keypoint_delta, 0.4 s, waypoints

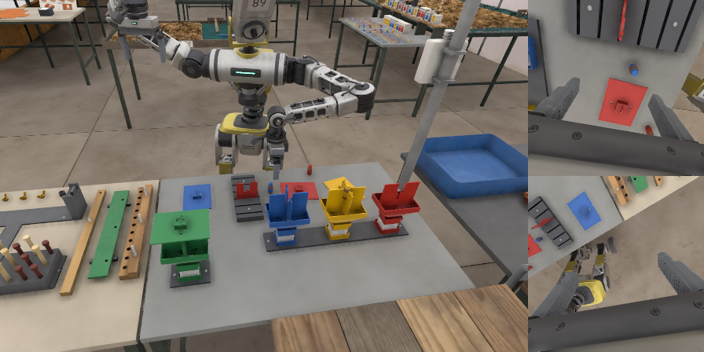R -379 334 1047, 0 100 0, -99 0 12, 110. L 57 692 942, 0 100 0, -10 0 99, 96. Base. Camera 1651, 2 61 79, 100 -3 0

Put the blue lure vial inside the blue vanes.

R500500500 L494545538498498501497500501 B500500500
